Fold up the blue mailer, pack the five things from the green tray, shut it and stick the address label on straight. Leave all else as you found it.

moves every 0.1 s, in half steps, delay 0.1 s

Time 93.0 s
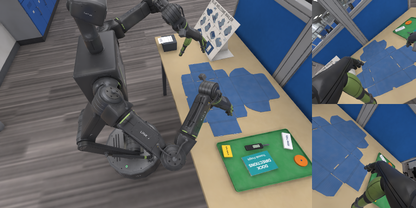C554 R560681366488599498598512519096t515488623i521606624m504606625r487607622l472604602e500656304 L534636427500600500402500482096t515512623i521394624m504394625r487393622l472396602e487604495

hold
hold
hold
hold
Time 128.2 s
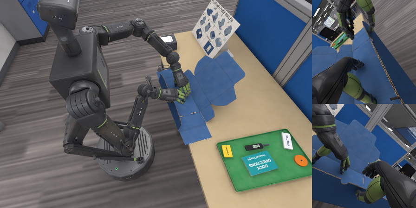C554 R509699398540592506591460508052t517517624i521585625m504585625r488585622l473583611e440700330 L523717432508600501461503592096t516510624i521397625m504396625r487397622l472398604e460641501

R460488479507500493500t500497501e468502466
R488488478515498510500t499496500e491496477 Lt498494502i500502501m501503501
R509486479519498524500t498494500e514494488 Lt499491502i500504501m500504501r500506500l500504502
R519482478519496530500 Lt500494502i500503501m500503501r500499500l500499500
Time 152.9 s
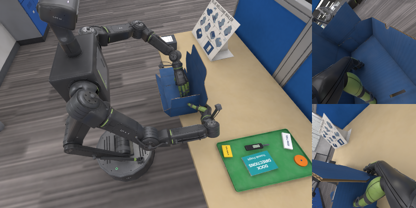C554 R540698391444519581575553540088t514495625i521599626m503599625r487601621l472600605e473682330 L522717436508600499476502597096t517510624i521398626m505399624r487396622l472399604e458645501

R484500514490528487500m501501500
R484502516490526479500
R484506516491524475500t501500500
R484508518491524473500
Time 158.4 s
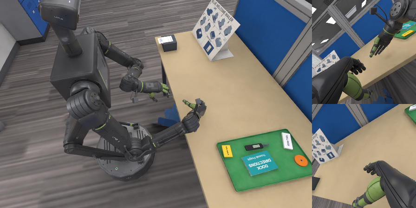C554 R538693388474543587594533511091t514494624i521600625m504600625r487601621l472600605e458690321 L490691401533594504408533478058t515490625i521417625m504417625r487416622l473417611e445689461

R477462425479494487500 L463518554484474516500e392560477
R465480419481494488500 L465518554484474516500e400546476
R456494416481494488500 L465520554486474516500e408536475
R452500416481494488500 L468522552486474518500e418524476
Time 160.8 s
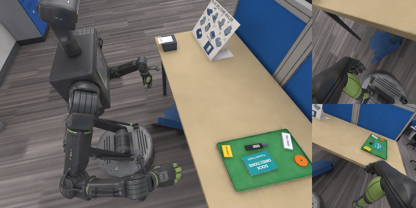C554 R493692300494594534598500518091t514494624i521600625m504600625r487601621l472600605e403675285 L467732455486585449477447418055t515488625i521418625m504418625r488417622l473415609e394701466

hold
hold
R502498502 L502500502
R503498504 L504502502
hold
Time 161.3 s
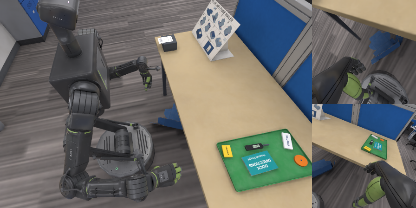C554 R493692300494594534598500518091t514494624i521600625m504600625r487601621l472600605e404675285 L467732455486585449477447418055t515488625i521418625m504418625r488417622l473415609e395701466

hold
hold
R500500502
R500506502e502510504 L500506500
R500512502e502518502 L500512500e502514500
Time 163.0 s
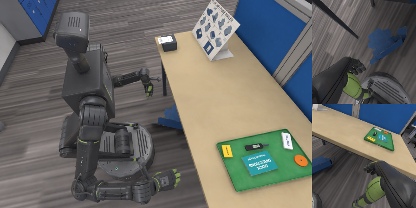C554 R493718300494594534598500518091t514494624i521600625m504600625r487601621l472600605e404701286 L467758455486585449477447418055t515488625i521418625m504418625r488417622l473415609e394726466

R500542502e500542500 L500542502e500540500
R502538502e500542500 L502540502e502542500
R502538500e502542500 L502542502e502542500
R502540500e500542500 L502544500e500542500
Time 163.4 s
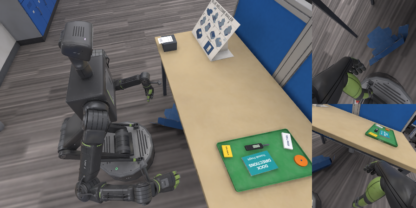C554 R493727300494594534598500518091t514494624i521600625m504600625r487601621l472600605e404710286 L467767455486585449477447418055t515488625i521418625m504418625r488417622l473415609e394735466

R502540502e500542500 L500542500e500542500
R502542502e500542500 L500542502e500542500
R502540502e500540500 L500540502e502542500
R500538502e500540500 L502540502e502542500
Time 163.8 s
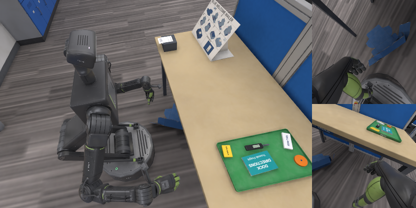C554 R493737300494594534598500518091t514494624i521600625m504600625r487601621l472600605e404719286 L467777455486585449477447418055t515488625i521418625m504418625r488417622l473415609e394744466

R500540502e500542500 L502542500e502542498
R502542502e500542500 L502542500e502542498
R502540500e500540500 L500540502e502542500
R502540500e500542500 L500540502e500542500
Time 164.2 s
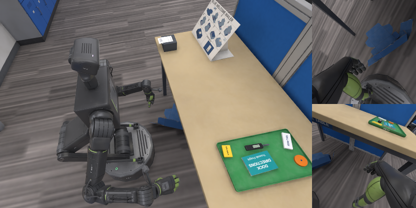C554 R493746300494594534598500518091t514494624i521600625m504600625r487601621l472600605e404729286 L467786455486585449477447418055t515488625i521418625m504418625r488417622l473415609e394754466

R500542502e500544502 L500544502e500542500
R500540502e500542500 L502542500e502542500
R502540502e500542500 L502542500e502542500
R502542502e500542500 L502544502e500542500
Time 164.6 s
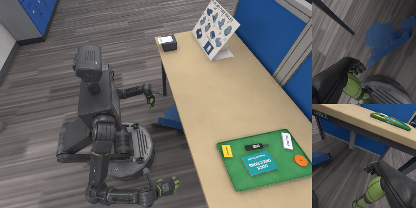C554 R493755300494594534598500518091t514494624i521600625m504600625r487601621l472600605e404738286 L467795455486585449477447418055t515488625i521418625m504418625r488417622l473415609e394763466

R502540502e500542500 L500540502e500542500
R502538500e500540500 L500540502e500542500
R502538500e500540500 L500540502e502542500
R500542502e500542502 L500544500e500542500
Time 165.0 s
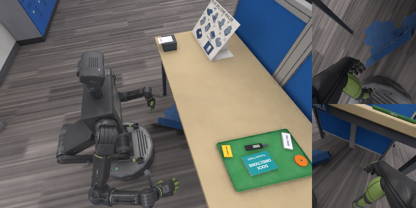C554 R493764300494594534598500518091t514494624i521600625m504600625r487601621l472600605e404747286 L467804455486585449477447418055t515488625i521418625m504418625r488417622l473415609e394772466

R500540502e500542502 L502542500e502542500
R502540502e500542500 L502540502e502542500
R502542502e500542500 L502542502e500542500
R500540502e500542500 L500542500e500542500
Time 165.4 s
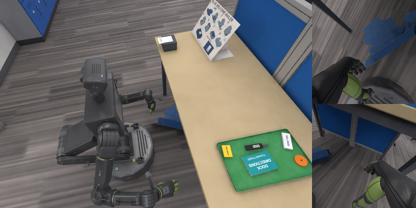C554 R493774300494594534598500518091t514494624i521600625m504600625r487601621l472600605e404756286 L467814455486585449477447418055t515488625i521418625m504418625r488417622l473415609e394781466

R500540500e500542500 L500542500e500542500
R502542500e500542500 L500542502e500542500
R502540502e500542500 L500540502e502542500
R502534502e502540498 L500536500e504542500
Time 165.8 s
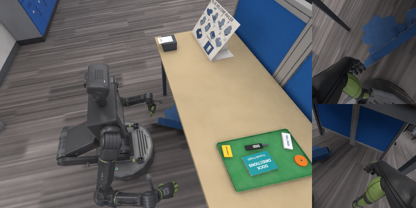C554 R493783300494594534598500518091t514494624i521600625m504600625r487601621l472600605e404766286 L467823455486585449477447418055t515488625i521418625m504418625r488417622l473415609e394791466

R500526500e502536496 L502528500e506540501
R500520500e502528498 L502522500e504530500
R500514502e500516500 L502516500e502518500
R502508502e500508500 Le500508498
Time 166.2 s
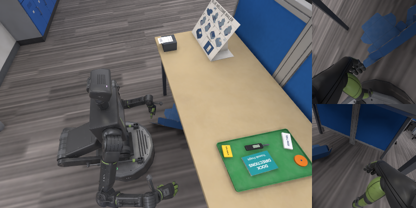C554 R493788300494594534598500518091t514494624i521600625m504600625r487601621l472600605e404772285 L467828455486585449477447418055t515488625i521418625m504418625r488417622l473415609e395798466

L500504502
hold
hold
hold
B503498500
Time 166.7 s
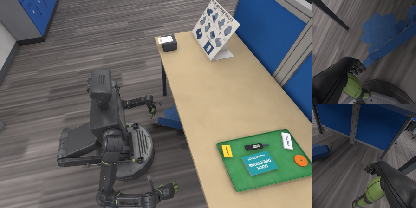C554 R493788300494594534598500518091t514494624i521600625m504600625r487601621l472600605e404772285 L467828455486585449477447418055t515488625i521418625m504418625r488417622l473415609e395798466

B514493500
B527486500
B537481500
B538480500
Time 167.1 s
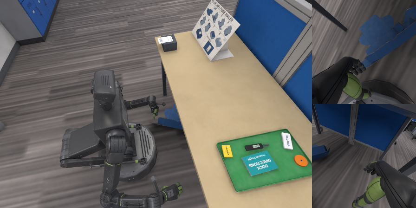C554 R504788297494594534598500518091t514494624i521600625m504600625r487601621l472600605e415772282 L478828452486585449477447418055t515488625i521418625m504418625r488417622l473415609e406798462

B530484500
L498498500500500500500 B516492500
hold
R496494503
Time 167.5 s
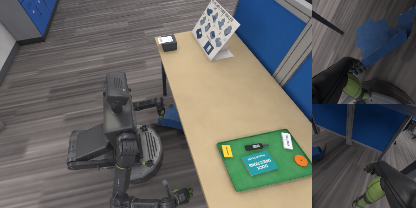C554 R513788294494594534598500518091t514494624i521600625m504600625r487601621l472600605e424772279 L487828449486585449477447418055t515488625i521418625m504418625r488417622l473415609e415798460

hold
hold
hold
hold
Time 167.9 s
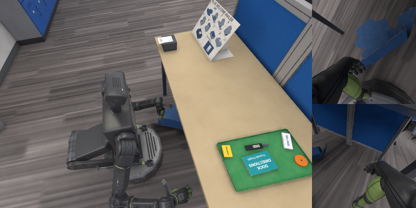C554 R513788294494594534598500518091t514494624i521600625m504600625r487601621l472600605e424772279 L487828449486585449477447418055t515488625i521418625m504418625r488417622l473415609e415798460

L500500502
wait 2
L537518514
L573536529
L588540535e573492527
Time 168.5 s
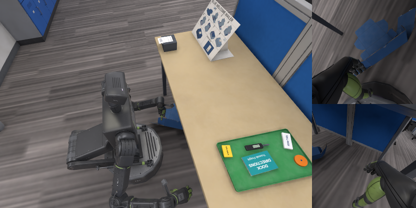C554 R513788294494594534598500518091t514494624i521600625m504600625r487601621l472600605e424772279 L494832452486585449477447418055t515488625i521418625m504418625r487417622l473415609e421798460

L588540537e572486537
L586542537e572486525
L581544532e570486508
L572546525e563486499
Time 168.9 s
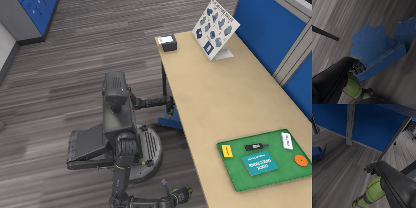C554 R513788294494594534598500518091t514494624i521600625m504600625r487601621l472600605e424772279 L513841460485585449477447419055t515488625i521418625m504418625r487417622l473415609e437795466

L562550518502498498500e555486495
L555554511e553484498
L547554508e549480508
L529534508e529486510
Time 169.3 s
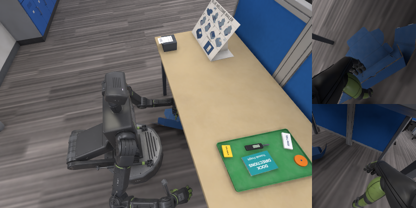C554 R513788294494594534598500518091t514494624i521600625m504600625r487601621l472600605e424772279 L525852462486585449477447418055t515488625i521418625m504418625r487417622l473415609e449791466

hold
hold
hold
hold
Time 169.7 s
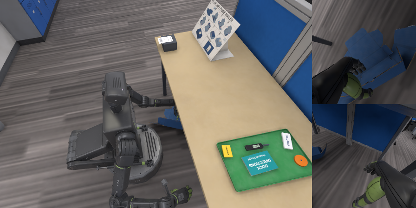C554 R513788294494594534598500518091t514494624i521600625m504600625r487601621l472600605e424772280 L526854463486585450477448418055t515488625i521418625m504418625r487417622l473415609e450790466

hold
L500502498
hold
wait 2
L497518492492502503500t500495500i500505500m500505500r500505500l500506500
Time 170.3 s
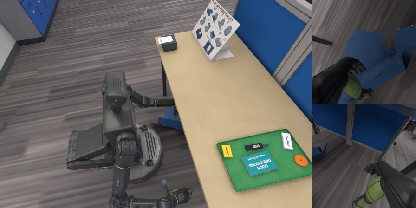C554 R513788294494594534598500518091t514494624i521600625m504600625r487601621l472600605e424772279 L526854463486585450477448418055t515488625i521418625m504418625r487417622l473415609e450790466

L494534481487502505500
L493538477492502501500i500505500m500505500r500505500l500506500
L492534479t500496500i500504500m500504500r500504500
L493534477t500492499i500505500
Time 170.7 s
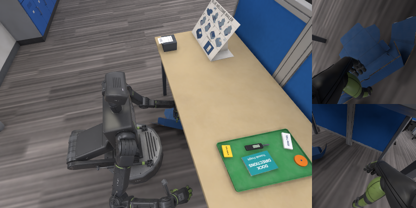C554 R513788294494594534598500518091t514494624i521600625m504600625r487601621l472600605e424772279 L525861458484582445477443421044t515483625i521423626m504424625r488423622l473422609e451791464

L494532479t500498500i500502500
L497520488t501490498i500506499m500503499
Lt500502500i500499500m499500500
Li500499500
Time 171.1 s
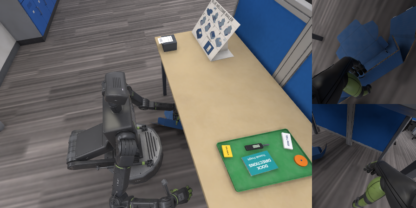C554 R513788294494594534598500518091t514494624i521600625m504600625r487601621l472600605e424772279 L524866455484582445477443421033t516476624i521429625m504427625r488425622l473423609e451791461

Lm500499500
Lt500497500i500505500m500505500r500506500l500506500
Lt500496500i500505500
Lt500496500i500505500m500505500r500506500l500506500
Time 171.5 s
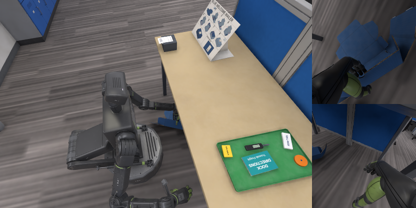C554 R513788294494594534598500518091t514494624i521600625m504600625r487601621l472600605e424772279 L524866455484582445477443421032t515477624i521430625m504430625r488429622l473427609e451791461

Lt500496500i500505500m500505500r500506500l500505500
Li500505500m500505500r500506500l500505500
Lt500497500i500505500m500505500r500506500l500505500
Lt500496500i500505500m500505500r500506499l500505500
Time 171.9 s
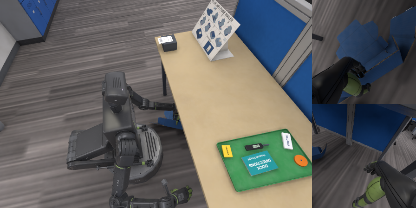C554 R513788294494594534598500518091t514494624i521600625m504600625r487601621l472600605e424772279 L524866455484582445477443421023t515474624i521436625m504435625r488436622l473433609e451791461

Li500505500m500505500r500506499l500505500
Lt500496500i500505500m500505500r500506500l500504500
Lt500496500i500505500m500505500r500505500l500504500
Lt500496500i500505500m500505500r500505500l500504500
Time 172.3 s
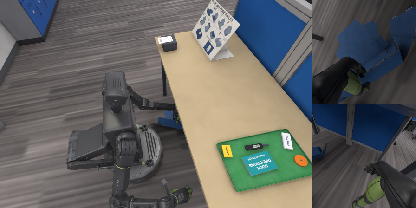C554 R513788294494594534598500518091t514494624i521600625m504600625r487601621l472600605e424772279 L524866455484582445477443421013t516469624i521442626m504441625r487443622l472439609e451791461

Lt499496500i500506500m500505500r500505500l500504500
Lt499496500i500506500m500505500r500505500l500504500
Lt500496500i500505500m500505500r500503500l500505500
Lt500495500l500505500
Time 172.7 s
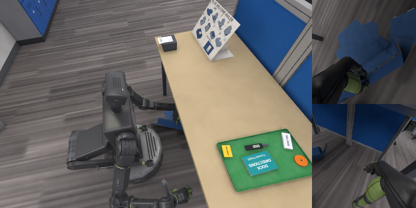C554 R513788294494594534598500518091t514494624i521600625m504600625r487601621l472600605e424772279 L524866455484582445477443421002t515465624i521448626m504448626r487448622l472444609e451791461

Lt500499500m500501500r500502500l500504500
Lt502485494i499510496m501504497r500505500l500505500
Lt504470486i498517492m501508495
Lt506461478i498522488m501511494r501507497
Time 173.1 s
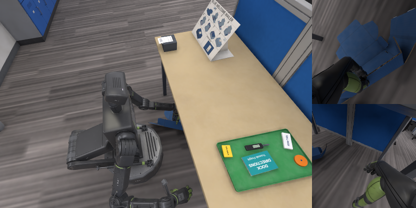C554 R513788294494594534598500518091t514494624i521600625m504600625r487601621l472600605e424772279 L524866455484582445477443421000t515463624i521450625m504450625r487450623l472450609e451791461

Lr502508496
Lt505462479i496522489
hold
Li498523488
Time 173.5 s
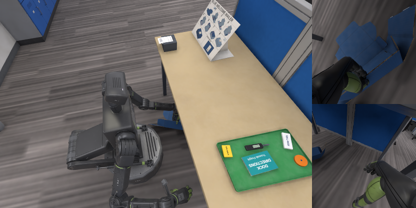C554 R513788294494594534598500518091t514494624i521600625m504600625r487601621l472600605e424772279 L524866455485582445476443421000t515462624i521450626m503450625r487451622l472451609e451791461

L500498502i497523488
L500486502
L500472500
L500466500
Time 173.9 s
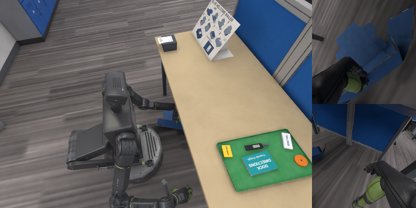C554 R513788294494594534598500518091t514494624i521600625m504600625r487601621l472600605e424772279 L524863455485582445477443421000t515462624i521450626m503450625r487452622l472451609e450792462

L500466502e498496518
L500462502e499492528
L500458502498500502500e497496524
L496452502e494500515
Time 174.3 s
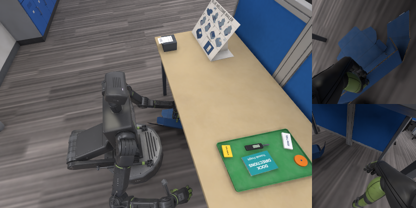C554 R513788294494594534598500518091t514494624i521600625m504600625r487601621l472600605e424772280 L524855455485582445477443421000t516462624i521450626m503451625r487452622l472451609e449791466

L494446503e492500513
L493442505e492496513
L494442503e496496514
L494442503
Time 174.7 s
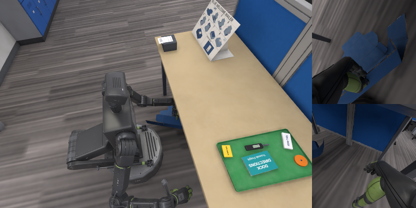C554 R513788294494594534598500518091t514494624i521600625m504600625r487601621l472600605e424772280 L522842456485582444477442422000t516461624i521449626m503451625r487452622l472451609e447791469

L493442505
L494442503
L494442503
L494442503t503464479i497525487r501507496
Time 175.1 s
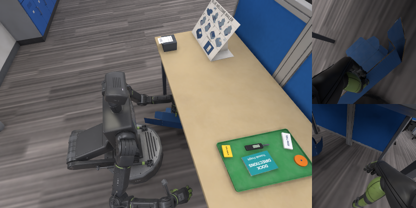C554 R513788294494594534598500518091t514494624i521600625m504600625r487601621l472600605e424772280 L521829456485582444477442422000t516461624i521449626m503451625r488453622l472451609e447790472

L496446503
L498466504
hold
hold
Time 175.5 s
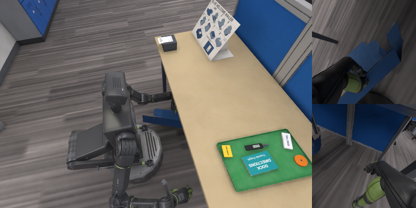C554 R513788294494594534598500518091t514494624i521600625m504600625r487601621l472600605e424772280 L520822457484582444477442422000t516461623i521449626m503451625r486454621l472451609e448789473

hold
B498500500
B492501500
B484501500
B475502500
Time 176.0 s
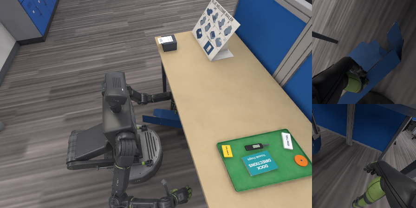C554 R511788294494594534598500518091t514494624i521600625m504600625r487601621l472600605e421772279 L518822457484582444477442422000t516461623i521449626m503451625r486453621l472451609e445789472

B466502501
B458503501
Lt502465480i497526486m501508496r503506497 B452504501
B447504500
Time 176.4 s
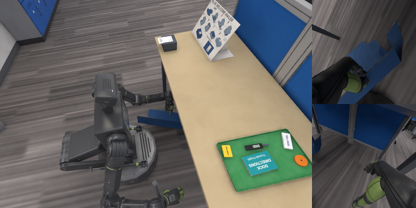C554 R495788293494594534598500518091t514494624i521600625m504600625r487601621l472600605e403772277 L502822455484582444477442422000t516461623i521449626m503451625r486453621l472451609e427789470

B441504501
B437504501
B434505501
B432505501
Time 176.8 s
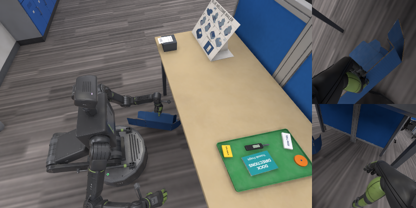C554 R469788290494594534598500518091t514494624i521600625m504600625r487601621l472600605e377772274 L476822452484582444477442422000t516461623i521449626m503451625r488453622l472451609e400789467

B431505501
B431505501
B432505500
B434505500
